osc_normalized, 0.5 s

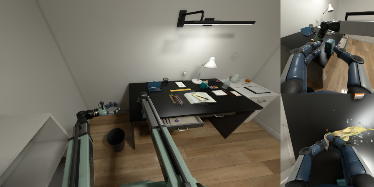R 853 -106 776, 47 5 -88, -19 -97 -16, 0, tips 0 -7 146, 12 6 148, -12 5 147. L 608 111 997, 44 -88 -17, -89 -45 0, 30, tips 0 24 146, 12 -23 146, -12 -23 146. Camera 47 -10 1535, 80 -9 -60, -11 -99 0

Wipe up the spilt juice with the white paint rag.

[0.090, 0.083, 0.001, -0.036, -0.117, 0.024, 1.00, 0.000, 0.000, 0.000, 0.000, 0.000, 0.000, 0.000, 0.000, 0.000, 0.000, 0.000, 0.000, 0.000, 0.000, 0.000, 0.52, 0.000, 0.000, 0.000, 0.000, 0.000, 0.000, 0.000, 0.000, 0.000]
